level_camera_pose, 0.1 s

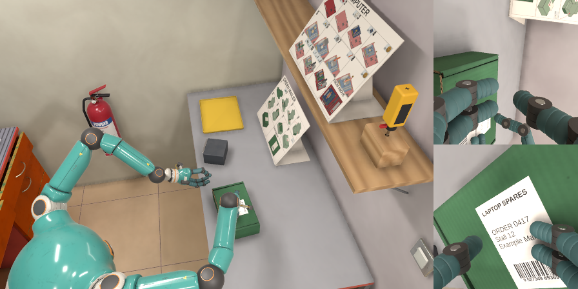R 19 1298 838, 12 87 48, -20 50 -84, 44, tips 0 -30 145, 12 30 147, -12 31 147. L -107 1227 945, 87 43 24, 42 -90 11, 13, tips 0 15 145, 12 -15 147, -12 -14 147. Base. Camera 1404, -4 73 68, 100 5 0
R505825460512587548480550416044t500500500i500500500m500500500 L473807486587543524542410511013t500500500i500500500m500500500 B500500500

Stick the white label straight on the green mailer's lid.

R498826458511587548480549415048i500507500m500501500
